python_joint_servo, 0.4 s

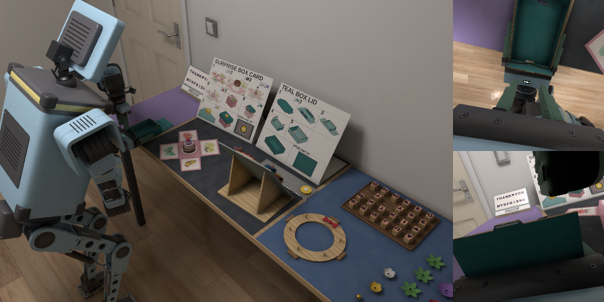R joints 35 -3 -68 99 -80 -69 -104, 430 84 818, 100 2 0, 2 -100 -1, 101. L joints 110 28 -80 132 -92 100 102, 336 81 901, 0 0 -100, -1 -100 0, 40. Torso joints 373. Base. Camera -290 -1365 1917, 51 60 -62, 75 -66 -3
right.servo_j([0.609, -0.058, -1.195, 1.721, -1.403, -1.203, -1.819])
right.gripper.move(0.101)
left.servo_j([1.927, 0.490, -1.401, 2.302, -1.613, 1.738, 1.784])
left.gripper.move(0.040)
torso.move(0.373)
base.move(0.000, 0.000, 0.000)

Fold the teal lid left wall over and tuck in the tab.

right.servo_j([0.611, -0.055, -1.195, 1.710, -1.406, -1.201, -1.805])
right.gripper.move(0.095)
left.servo_j([1.888, 0.504, -1.436, 2.275, -1.679, 1.715, 1.766])
